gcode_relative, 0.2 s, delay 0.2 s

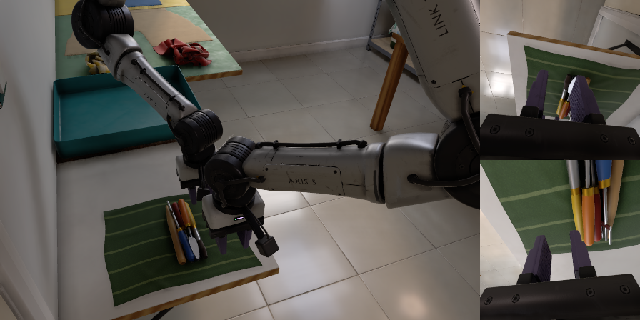R 90 42 66, 0 1 -100, 97 -24 0, 28. L 126 231 129, 0 0 -100, 98 -22 0, 32. Base. Camera 371 590 677, -44 -63 -64, -84 55 4

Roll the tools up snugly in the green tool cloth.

T1 G91 G1 X-18.9 Y-3.9 Z-2.0
T2 G91 G1 X-22.5 Y-17.3 Z-23.9 A0.0 B0.0 C-0.8 S28.0
